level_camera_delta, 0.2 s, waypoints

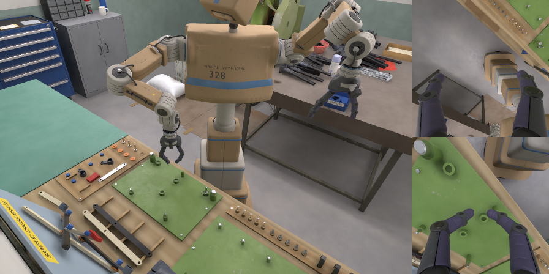R -131 815 866, 1 100 -2, 99 -1 13, 22, tips 0 -20 146, 0 19 147. L 445 467 740, 0 100 0, -100 0 -2, 126, tips 0 75 146, 0 -74 147. Base. Camera 900, 2 61 79, 100 -3 0

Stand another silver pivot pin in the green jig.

R457500534501500500501t500500500i500501500 L499500500500500500500 B500500500
